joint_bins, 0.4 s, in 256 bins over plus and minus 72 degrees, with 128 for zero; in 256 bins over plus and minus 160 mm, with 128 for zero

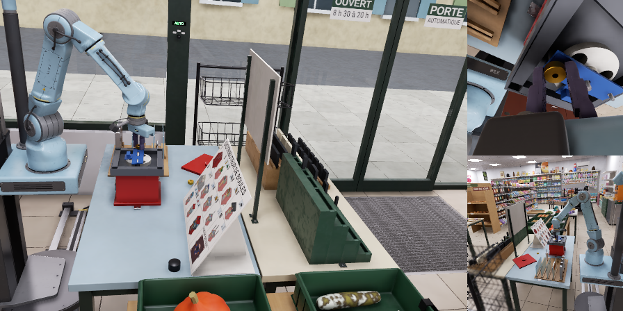R joints 44 15 28 126 -23 48 -63, 409 -121 984, 0 0 -100, 68 -74 0, 22. Torso joints 502. Base. Camera 433 -1578 1625, 22 88 -42, 98 -20 9

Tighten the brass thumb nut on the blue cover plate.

112 128 111 126 134 128 202 2 128 128 128 128
